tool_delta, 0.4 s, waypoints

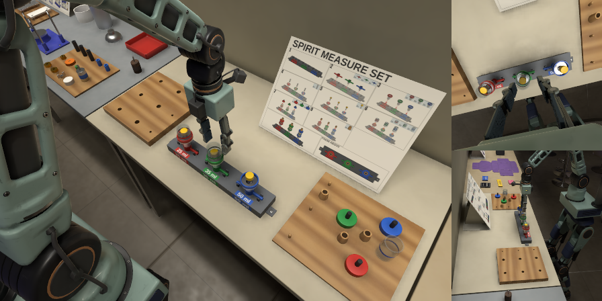R -61 571 484, 1 100 0, 75 0 -66, 55. Base. Camera 1587, -5 78 62, 100 6 0

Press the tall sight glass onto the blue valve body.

R525655496500500500500
